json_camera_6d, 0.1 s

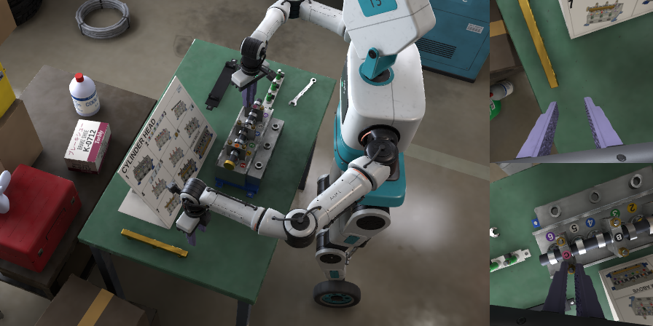R 12 -214 1999, -4 55 83, -74 54 -40, 12. L -147 222 1768, -4 55 83, 50 -71 49, 45. Base. Camera 2517, 4 -56 -83
{"right": {"position": [0.012, -0.214, 1.999], "rotation": [0.672, 0.632, -0.387, -0.740, 0.542, -0.399], "gripper": 0.012}, "left": {"position": [-0.147, 0.222, 1.768], "rotation": [-0.864, -0.436, 0.253, 0.502, -0.710, 0.494], "gripper": 0.045}, "base": [0.000, 0.000, 0.000]}

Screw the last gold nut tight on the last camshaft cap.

{"right": {"position": [0.012, -0.214, 1.999], "rotation": [0.666, 0.636, -0.390, -0.745, 0.537, -0.396], "gripper": 0.024}, "left": {"position": [-0.147, 0.222, 1.769], "rotation": [-0.864, -0.436, 0.253, 0.503, -0.710, 0.494], "gripper": 0.045}, "base": [0.000, 0.000, 0.001]}
